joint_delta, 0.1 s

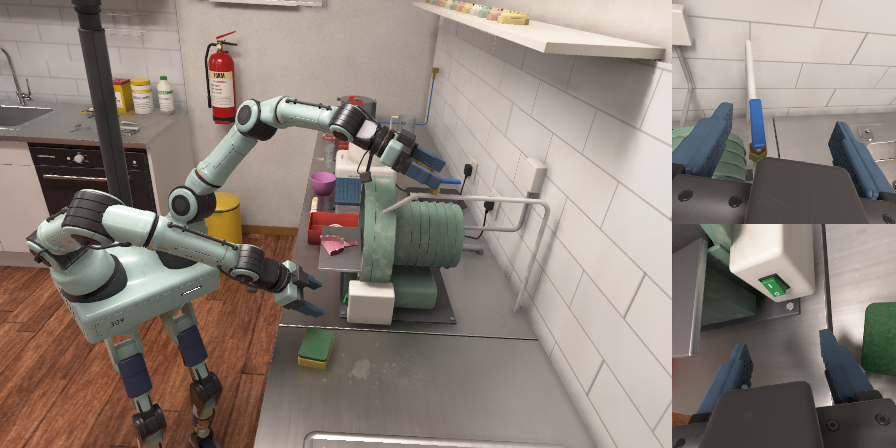R joints -17 51 24 86 -10 18 -13, 439 240 70, 20 71 -67, 74 -56 -37, 66. L joints 24 17 26 63 -70 37 46, 581 455 395, 80 47 -38, 51 -86 0, 94. Torso joints 325. Camera 1063 -332 751, -62 62 -49, 69 72 5

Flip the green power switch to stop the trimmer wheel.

R498507501489499505498500
